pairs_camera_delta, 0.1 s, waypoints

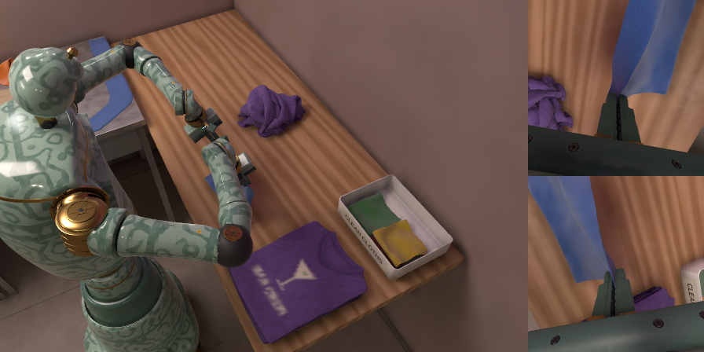R -56 17 1296, 30 34 89, 84 -53 -8, 2. L -157 -114 1428, 40 51 76, -80 60 1, 2. Base. Camera 1984, -3 -64 -77

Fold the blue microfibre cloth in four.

R: position x=+25 y=+6 z=+25 rotation rx=-1.2 ry=+0.7 rz=-0.4 grip=-1 | L: position x=+23 y=+5 z=+23 rotation rx=+0.2 ry=+0.6 rz=+0.0 grip=-2 | base forward=+0 left=+0 turn_left=+0.0
